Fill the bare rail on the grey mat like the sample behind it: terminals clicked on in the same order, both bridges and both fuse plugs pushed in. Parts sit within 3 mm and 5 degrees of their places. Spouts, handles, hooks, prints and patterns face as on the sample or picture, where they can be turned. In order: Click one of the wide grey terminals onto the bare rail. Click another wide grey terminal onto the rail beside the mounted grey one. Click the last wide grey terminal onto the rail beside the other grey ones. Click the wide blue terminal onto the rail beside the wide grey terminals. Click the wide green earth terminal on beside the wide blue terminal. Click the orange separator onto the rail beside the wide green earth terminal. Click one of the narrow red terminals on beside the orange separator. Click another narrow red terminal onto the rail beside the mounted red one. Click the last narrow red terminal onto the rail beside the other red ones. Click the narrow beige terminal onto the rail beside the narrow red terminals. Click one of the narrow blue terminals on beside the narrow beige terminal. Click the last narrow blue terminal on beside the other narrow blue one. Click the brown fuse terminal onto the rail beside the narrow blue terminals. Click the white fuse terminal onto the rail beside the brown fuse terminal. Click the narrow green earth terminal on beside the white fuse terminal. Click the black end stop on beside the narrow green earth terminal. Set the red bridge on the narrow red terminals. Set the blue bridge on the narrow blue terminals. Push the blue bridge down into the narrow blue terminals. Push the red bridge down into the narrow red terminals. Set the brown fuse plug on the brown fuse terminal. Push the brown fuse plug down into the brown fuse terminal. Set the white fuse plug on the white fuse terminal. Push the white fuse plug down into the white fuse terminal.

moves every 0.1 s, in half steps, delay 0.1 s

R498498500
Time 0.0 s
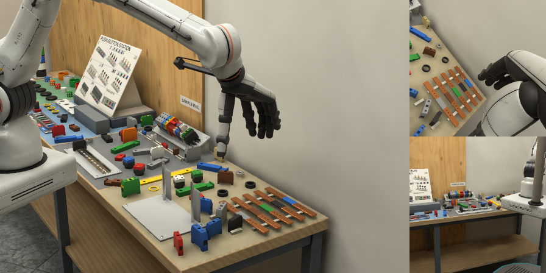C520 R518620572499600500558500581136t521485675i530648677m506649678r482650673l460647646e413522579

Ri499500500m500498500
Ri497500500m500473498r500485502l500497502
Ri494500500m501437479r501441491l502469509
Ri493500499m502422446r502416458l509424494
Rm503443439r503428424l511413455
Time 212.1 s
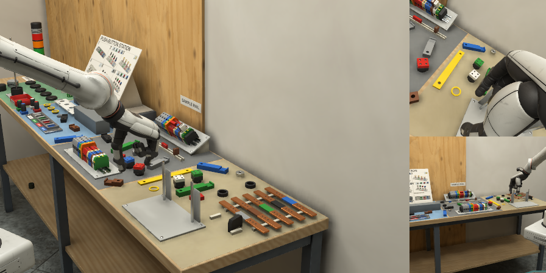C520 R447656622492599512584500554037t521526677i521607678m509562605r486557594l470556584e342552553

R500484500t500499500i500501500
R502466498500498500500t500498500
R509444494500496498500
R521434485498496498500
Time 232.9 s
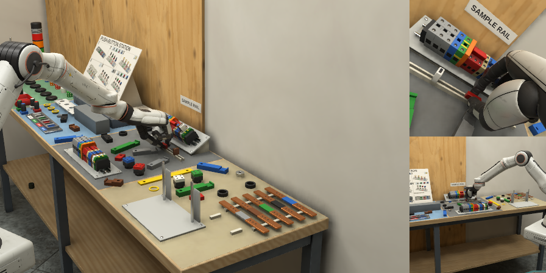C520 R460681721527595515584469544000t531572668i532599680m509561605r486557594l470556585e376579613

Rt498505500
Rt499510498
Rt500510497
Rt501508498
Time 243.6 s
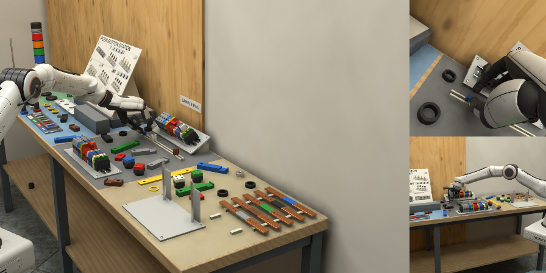C520 R438680756528595513585469542000t530574670i530611678m509561605r486557594l470556585e368602633

hold
R502496498
hold
hold
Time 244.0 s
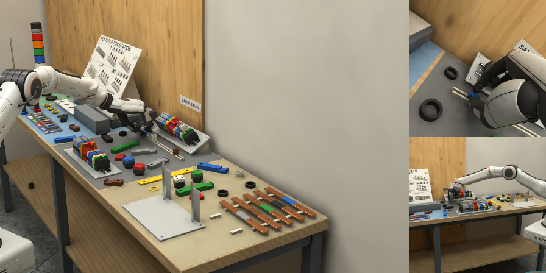C520 R439681756528595514585469543000t530574670i530611678m509561605r486557594l470556585e368602633

hold
Ri501495501
Ri503491500
Ri502488499
Ri501488498
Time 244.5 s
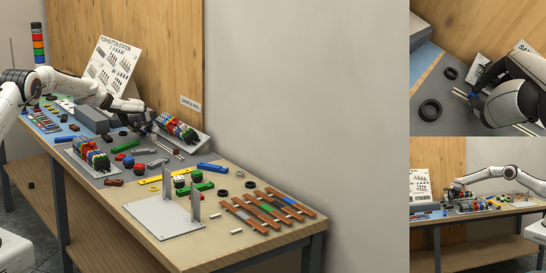C520 R439681756528595514585469543000t530574670i532605678m509561605r486557594l470556585e368602633

Ri500488498
Rt501502499i500488497
Rt501504498i500488497
Rt500506496
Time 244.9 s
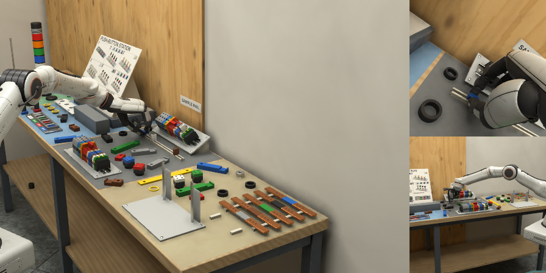C520 R439681756528595514585469543000t530571671i533597677m509561605r486557594l470556585e368602633

Rt500508496i499489497
Rt501508496
Rt501509497
hold
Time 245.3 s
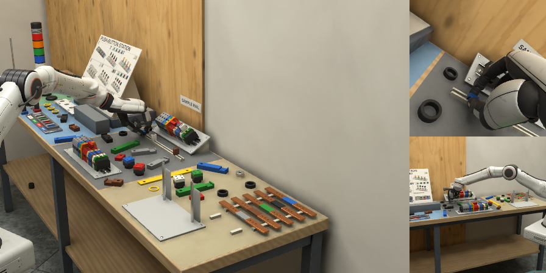C520 R439681756528595514585469543000t530572670i533597677m509561605r486557594l470556585e368602633

R498496498
R497484497
R497466495
R494440491
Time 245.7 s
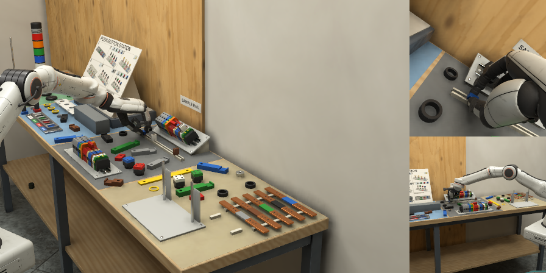C520 R438678756528595514585469543000t530572671i534598677m509561605r486557594l470556585e368600632

R488422484
R482416467500502502500
R474418449498502502500
R465436428
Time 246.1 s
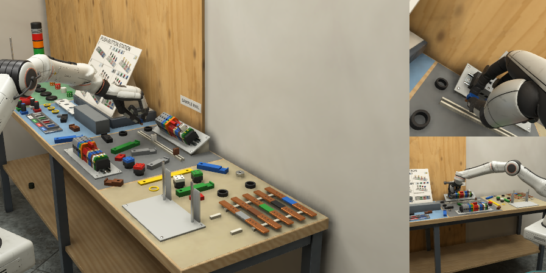C520 R435663751527595514585469542000t530573671i534598677m509561605r486557594l470556585e365588625

R460456415497502503500
R460478407
R460490405497502503500
R459498401
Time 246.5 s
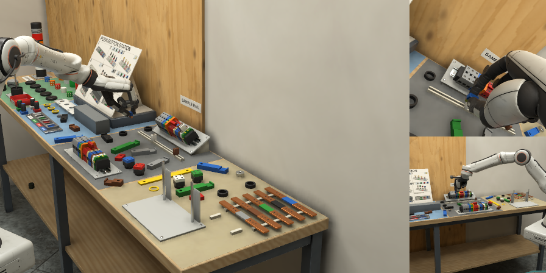C520 R426656734527595513586470542000t530573671i534598677m509561605r486557594l470556585e359571609

R459498403495502503500
R459500403495502505500
R457500403495502505500
R457500401495502503500
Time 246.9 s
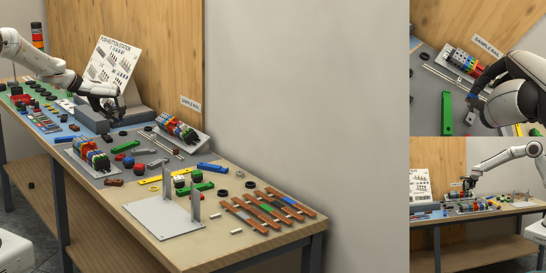C520 R417655713525596512587472541000t530573671i534598677m509561605r486557594l470556585e354560593

R460502405495502503500
R463510408
R464518414497502503500
R472528431
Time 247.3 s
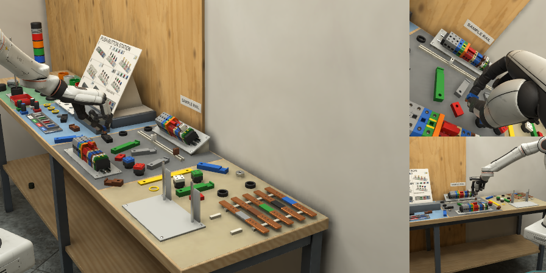C520 R408657693524596511587473541000t530573671i534598677m509561605r486557594l470556585e351555577

R481536453
R490536476
R496530491497500503500
R500516498
